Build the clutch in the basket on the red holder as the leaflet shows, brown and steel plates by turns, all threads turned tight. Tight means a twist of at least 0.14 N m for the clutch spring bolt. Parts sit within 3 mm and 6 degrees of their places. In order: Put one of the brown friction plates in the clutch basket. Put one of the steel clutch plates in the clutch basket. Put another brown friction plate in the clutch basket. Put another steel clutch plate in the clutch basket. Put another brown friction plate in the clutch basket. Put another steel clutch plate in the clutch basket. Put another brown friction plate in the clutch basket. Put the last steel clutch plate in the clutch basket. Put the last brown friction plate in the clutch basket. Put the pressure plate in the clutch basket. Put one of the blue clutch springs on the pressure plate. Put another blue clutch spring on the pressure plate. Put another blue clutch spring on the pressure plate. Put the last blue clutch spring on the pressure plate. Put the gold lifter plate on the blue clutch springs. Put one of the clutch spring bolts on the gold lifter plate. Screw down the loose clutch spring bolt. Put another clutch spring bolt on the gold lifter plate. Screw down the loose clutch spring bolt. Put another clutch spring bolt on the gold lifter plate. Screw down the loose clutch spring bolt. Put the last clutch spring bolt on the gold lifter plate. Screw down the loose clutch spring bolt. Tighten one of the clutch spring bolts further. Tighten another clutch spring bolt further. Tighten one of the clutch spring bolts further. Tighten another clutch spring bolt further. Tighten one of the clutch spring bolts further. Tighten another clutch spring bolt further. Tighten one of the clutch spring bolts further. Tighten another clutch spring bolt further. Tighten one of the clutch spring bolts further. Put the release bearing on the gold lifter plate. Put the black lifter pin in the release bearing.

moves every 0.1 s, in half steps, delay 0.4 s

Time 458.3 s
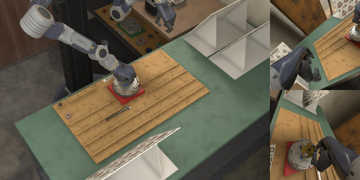C550 R497799516503600500600497505000t517535606i519556608m507544571r490541563l478539557e416695493 L543775582500600500439500579024t516480606i516426608m506456574r490460566l478461559e488782630

R498508500500532500500e461572493
R498508500500534500500i502489494m500500499e467572498
R498508501500536502500t502510496r500501499l501500499e477572503
R498506501500536502500t503511495i501488493m500500499e486562505
R498508500500536500500
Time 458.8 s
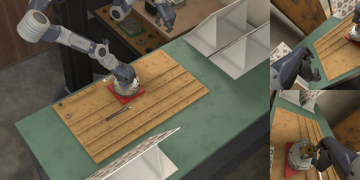C550 R497799516504600500600496496000t516535606i519556608m507544569r490541562l478540556e411702492 L543775582500600499439500579024t516480606i516426608m506456574r490460566l478461559e488782630

R498508500500536500500t505512494i502487492m500500499r500500499
R499506498500536500500
R497506495500536502500t506513494i503486491m500500499l500500499e515538508
R497506495500536502500t505514493i503486491r500500499
R495506495500536500500t505515492i503486491m500500499
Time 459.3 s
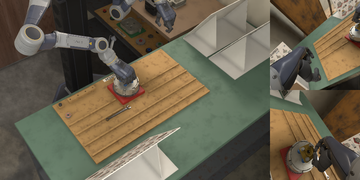C550 R497799516504600499593496465000t514535605i520556608m507544568r490542561l479540555e405718493 L543775582500600499439500579024t516480606i516426608m506456574r490460566l478461559e488782631

R495506497498528500500t506516491i503485491e517522506
hold
Rt508517490i503485490m500500499r499501499l500501499
hold
Rt508518489i503484489r500501499
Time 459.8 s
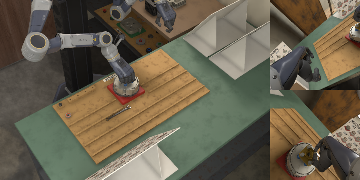C550 R498799516503600498577496437000t514535606i519555607m507544567r490541559l479540554e409728495 L543775582500600499439500579024t516480606i516426608m506456574r490460566l478461559e488782630

Rt505510495i502491495
Rt501500500i500499500r500499501l500499501
R495500497t500498500i499502500
R497490497t499496500i498504500
R491484502500506500500t499495502i499504500
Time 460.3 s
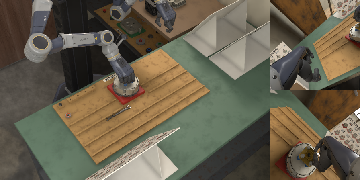C550 R498799516503600497574496433000t514535606i519555607m507544566r490542558l478541553e411729495 L543775582500600499439500579024t516480606i516426608m506456574r490460566l478461559e488782630

R486484515500518500500t500498500i499505500m500500503r500500501l501500501
R482488522500526500500t502501500m500500505r500499504l500500502
R484494525500526500500t503501499m500500506r500499504l500500503
R484500523500526500500t503501500m499500505r500500504e522520509
R482500524500526500500r500500502e524518510
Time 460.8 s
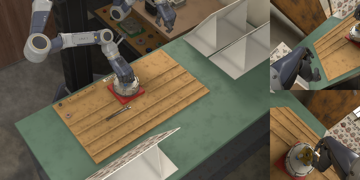C550 R497797516503600497573496431005t514531607i519558607m507544566r490541559l478540554e410728495 L543775582500600500439500579024t516480606i516426608m506456574r490460566l478461559e488782630

R485504519500520500500m500500502r500500502l500500502
R492510508
R498512501m500500501l501500501
R500510500
R500508502l501499501
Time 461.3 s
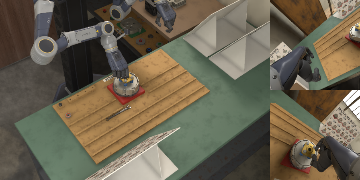C550 R492796522502600497552496415006t517532607i518562607m506544573r490540565l478540557e415734498 L543775582500600500439500579024t516480606i516426608m506456574r490460566l478461559e488782630

hold
hold
Rt501504500i500497501
R498500501t501505500i500496501
Ri500495500
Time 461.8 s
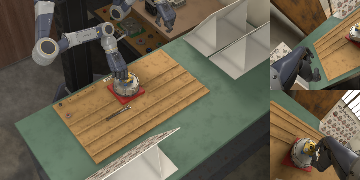C550 R491799522502600497550496414006t517532607i518562607m506543574r490540566l479539559e416737499 L543775582500600500439500579024t516480606i516426608m506456574r490460566l478461559e488782630

Rt500498500i500495500
Ri501495500
Ri501495500
Rt500503498i500497498
Ri500498498m500500498r500500499l500500499
Rt500505498i500497498r500500498l500500498
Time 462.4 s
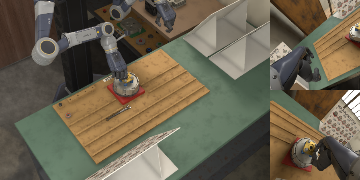C550 R491799523502600497550496414000t518535607i518557608m506543574r490540566l479539559e416737499 L543775582500600500439500579024t516480606i516426608m506456574r490460566l478461559e488782630

Ri501495498m500500498
Rt501505498m500500498r500501498
Ri501494497l500500499
Rt501506497i501493496m500500498r500501498
hold
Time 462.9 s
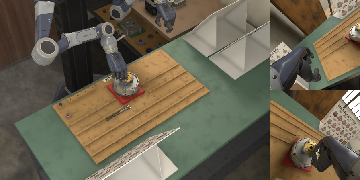C550 R491799522502600497550496414000t517534606i519555608m506544572r490540564l479539558e416737499 L543775582500600500439500579024t516480606i516426608m506456574r490460566l478461559e488782630

R497500503500502500500t501508497i502492496l501501499
R497502503
R500504502t501509496i502491495m500500499r500500499l500500499
R500506502
R500508502500504500500t501510495i501490494m500500499l500500499
R499508504500516502500
R499508504500528502500i498489494m500500499r500500499
R500506502500532500500t502511495i495492496e529522515
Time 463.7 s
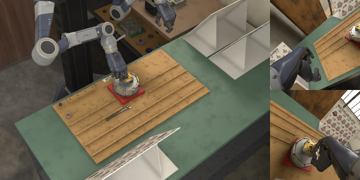C550 R491799522502600497549496413000t518535606i520555608m506544569r490541562l479540556e416737499 L543775582500600500439500579024t516480606i516426608m506456574r490460566l478461559e488782630

R497506497500534502500t503507497i496494497
R493506496500536502500
R491506496500534502500t502508496i499494496
R488504497500520502500t501509496i501493497
hold
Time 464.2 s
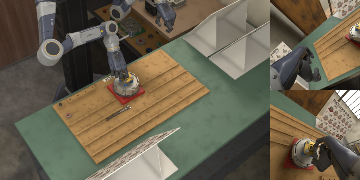C550 R492799523502600497534496406000t516537605i522553607m506544568r490541560l478540555e421741501 L543775582500600499439500579024t516480606i516426608m506456574r490460566l478461559e488782630

Rt501510495l500500499
R486504497500502500500t501511495i502492496m500500499
hold
Rt501507497i501496498m500500501r500500501l501500501
R486502497t500499500i499505501m500499503r500500502l501499502
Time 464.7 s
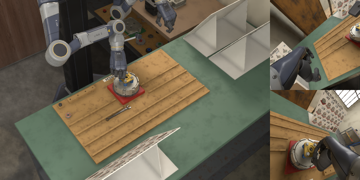C550 R492799523500600497513497401000t518538605i520550605m506544568r490541560l478540555e426745505 L544775582500600499439500579024t516480606i516426608m506456574r490460566l478461559e488782630

R486494497500500502500t499494501i498512502m500498504l501498503
R489486495500496500500t499493502i497513503m500500506r500500502l500498503
R487482493498486500500t500495501i498513503m500500502r500500502l500500502e485480484
R494486499500472498500i499505501m500501502r500500502e480474481
R500492500500466500500i500500501m500501501r500500502l500501501e474474481
R502498500500464500500i500498500r500500502l500500501e469476482
R500500502500464500500l500500501
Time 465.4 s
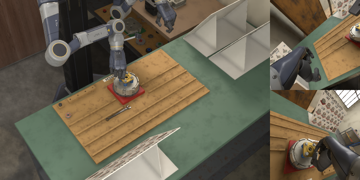C550 R492798523499600497514497401000t518535606i519556606m506542571r490541562l479538557e425745504 L543775582500600499439500579024t516480606i516426608m506456574r490460566l478461559e488782630

R498500501500468500500r500499501
R498504501500480498500
R498510500
R500512500
R500510502
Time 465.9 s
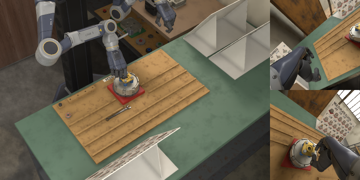C550 R491796522501600497541497409006t518532606i518563608m506543574r490541565l479539559e418738499 L543775582500600500439500579024t516480606i516426608m506456574r490460566l478461559e488782630

R500504502
hold
hold
Rt500504500i501495500
hold
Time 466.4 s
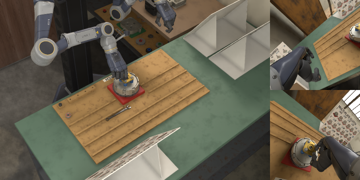C550 R491799522502600497552496414006t518532606i518563608m506543574r490540566l479539559e415737499 L543775582500600500439500579024t516480606i516426608m506456574r490460566l478461559e488782630

Ri501495500
Rt500498500i501495500
Ri501495500
Ri500494499
R500502502t500504498i500496497
R499504504t501514493i502489491m500500497r500500498l500501498
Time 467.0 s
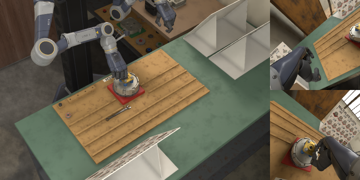C550 R491799522502600497551496414001t518535606i519558608m506543574r490540566l479539559e415737499 L543775582500600500439500579024t516480606i516426608m506456574r490460566l478461559e488782630

R497504503500502500500t502521488i504482486r500500497l501500497e508498502
R497504503500504500500t503522486i505480484m500500497r500500497l501501497
R499506504500512502500t502523486i504478484m500500497r500500497l501501497
R497506503500522502500m500500497r500500497
R497506503500526500500t503522486i505478483m500500497r500500497l500500498
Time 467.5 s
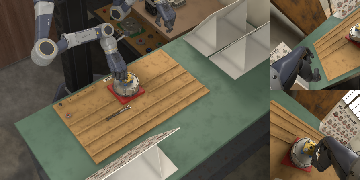C550 R491799522502600497551496414000t518534606i519555608m506544573r490540566l478539559e415738499 L543775582500600500439500579024t516480606i516426608m506456574r490460566l478461559e488782630

R497506503500528500500m500500497r500500497l500500498
R497506503500528500500e525518514
R497506503502528500500m500500497r500501498l500501498
R497506503501528502500
R497506503500526502500
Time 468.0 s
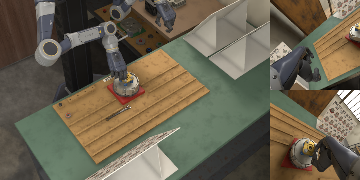C550 R491799522502600496539496408000t517535606i519555608m507544568r490540561l479540554e418740501 L543775582500600500439500579024t516480606i516426608m506456574r490460566l478461559e488782630

R497506503500516500500m500501498r499501499l500501499
hold
hold
R498506501500512500500r500501499
R497506503500524502500
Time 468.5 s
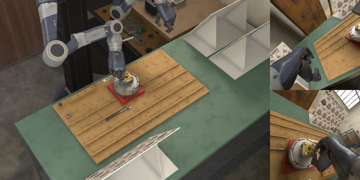C550 R491799522500600496514496401000t517535606i519555608m507544564r491541558l479541552e424745505 L543775582500600500439500579024t516480606i516426608m506456574r490460566l478461559e488782630

R497506503500528502500
R497506503502528500500e519512515
R495506503502528500500
R495506503500528500500
R497506503500528500500e522502509
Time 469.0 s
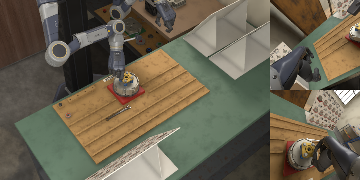C550 R491799522500600496504496400000t516535606i519556608m507545563r490542556l478542551e427747507 L543775582500600500439500579024t516480606i516426608m506456574r490460566l478461559e488782630

R497506503500526500500e529480499
R497506503500518500500t506522485r500501499
hold
hold
Rt506518490i504482488
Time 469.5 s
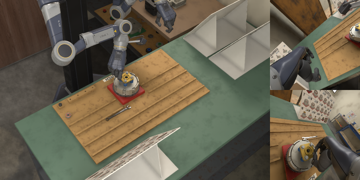C550 R491799523500600497478497402000t515535606i519556609m507545563r490542556l478542551e432749510 L543775582500600500439500579024t516480606i516426608m506456574r490460566l478461559e488782630

R498504501t502506497i501493496e503494497
R498498501501498502500t500499500i500501500e506484491
R498488501500490502500t499498500i500502500e506470483
R503484495500458500500t500496501i500504500e493436461
R507486487500422498500t500495500i499507500m500500501r500499501l500500501e463424448
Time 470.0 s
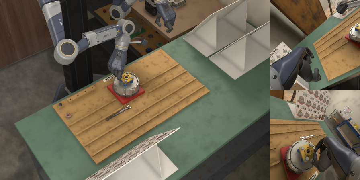C550 R491799523499600496471496404000t515535606i519556609m507545563r490543556l478542551e434747510 L543775582500600500439500579024t516480606i516426608m506456574r490460566l478461559e488782630

R508492485500404500500t502499500i500505499m500499506r500498504l500498504
R507496487500400500500i500502499m500498507l500499503
R510496486500400498500t502501500m500499507r500499507l501498505
R512498486500400498500m500500506l500500503e410430470
R511498488500400500500r500500504l500500503e429416479
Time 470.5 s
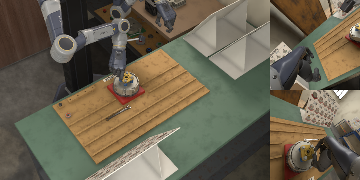C550 R492796521500600497503497400007t515531607i518560609m507545563r490543556l478542551e432735502 L543775582500600499439500579024t516480606i516426608m506456574r490460566l478461559e488782630

R511498490500402500500r500500502l500500502e454406487
R509498490502414499500r500500502e486406497
R508498492502424499500e518406502 Le502500499
R510498494502434499500l501500501e553400513
R510498494501460496500
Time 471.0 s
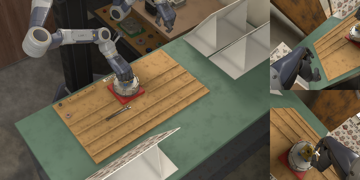C550 R495796518502600498578497437006t517531606i518562608m507543573r490541564l478540557e411716493 L543774582500600499439500579024t516480606i516426608m506456574r490460566l478461559e488782630

R507504496l500499501
R500508500
R498508501
hold
hold
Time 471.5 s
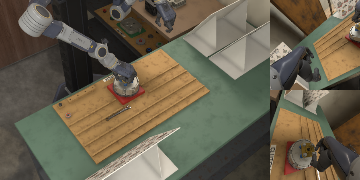C550 R497797515502600500600498505006t517532606i518562608m507543574r490541566l479540559e416693494 L543775582500600500439500579024t516480606i516426608m506456574r490460566l478461559e488782630

hold
hold
R500500500t500505500i500495500
hold
R500498502i500495500
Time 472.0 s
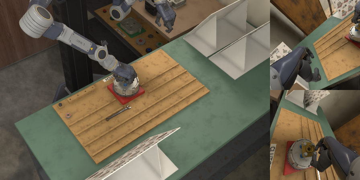C550 R497798515503600500600497507006t517532606i518562608m507543574r490541566l478539560e416695494 L543775582500600500439500579024t516480606i516426608m506456574r490460566l478461559e488782630

Rt501497500i501495500
Ri501495500
R500500502500502500500t500497500i500495500
R498502501t500505497i501495496r500500499l501500499
R496506501t501514493i502489491m500500497r500500497l501501498
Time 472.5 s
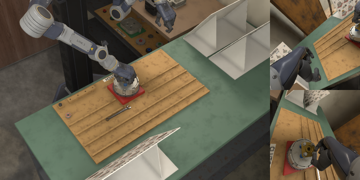C550 R497798515503600500600497507000t517535607i518558608m507543574r490541566l478539560e416694494 L543775582500600500439500579024t516480606i516426608m506456574r490460566l478461559e488782630

R496508501t502521488i504482485l501500497
R497508503500504500500t503522487i504480484m500500497r500500497l501500497
R497508503500512500500t502522487i503478484m500500497r500500497
R498510501500522500500t503522486m500500497r500500497l500500498
R498510501500526500500i505478483m500500497r500500497l500500498
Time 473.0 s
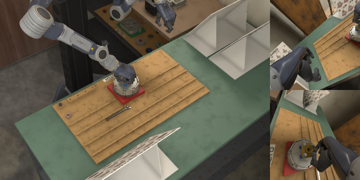C550 R498798515503600500600497506000t518534606i519554608m507543574r490541566l479539559e416695493 L543775582500600500439500579024t516480606i516426608m506456574r490460566l478461559e488782630

R498510501500528502500m500500497r500500497l500500498
R498510501500528502500
R498510501500528500500m500500497r500501497l500501498
R498510500500528500500
R498508500500526500500
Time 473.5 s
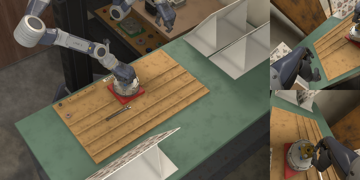C550 R497798515504600500600496493000t517535606i519555608m507543568r490540560l479539555e408707492 L543775582500600499439500579024t516480606i516426608m506456574r490460566l478461559e488782630

R498508500500518500500m500501499r499501499l500501499
hold
hold
R498510500500514502500t505522485m500501499r500502499l500501499
R496510499500524502500
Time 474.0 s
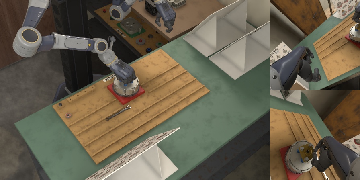C550 R497798515504600499595496468000t516535606i519555609m507543564r491541557l479540552e403720493 L543775582500600500439500579024t516480606i516426608m506456574r490460566l478461559e488782630

R496510499500528502500
R496510499500530500500
R496510499500528500500
R498510500500528502500e519526507
R498510500500530502500e523522506
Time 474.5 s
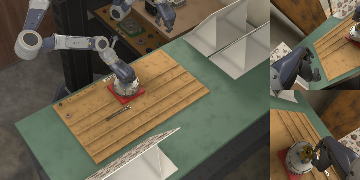C550 R497798515504600499592496460000t516535606i519555609m507545563r490543556l478542551e403725494 L543775582500600499439500579024t516480606i516426608m506456574r490460566l478461559e488782630

R498510500500528502500
R498510500500518502500
hold
R498510500500502500500
hold
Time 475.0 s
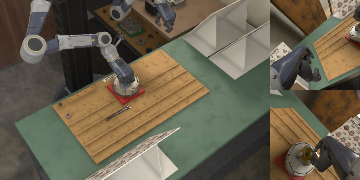C550 R497798515503600498577496436001t515535606i519556609m507545562r490543556l478542550e407732496 L543775582500600499439500579024t516480606i516426608m506456574r490460566l478461559e488782630

Rt506518490i504482488
R498508500t502506497i501493496
R498508501500500502500t500499500i500501500
R498504501t500498500i500502500
R498498501500496500500t500496500i500504500
